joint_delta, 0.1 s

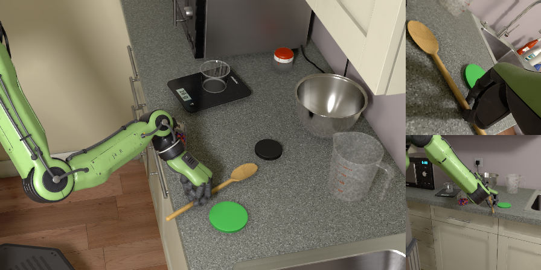R joints -3 41 100 -87 67, 406 -493 18, -11 -13 -98, 44 -90 7, 5, tips 18 34 124, 24 58 126, 6 50 123, -10 43 56. Torso joints 830. Camera -227 -1252 1106, 49 57 -66, 78 -63 3

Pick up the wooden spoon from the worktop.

R498499496503498502t500498500i499502500m500502500r500500500
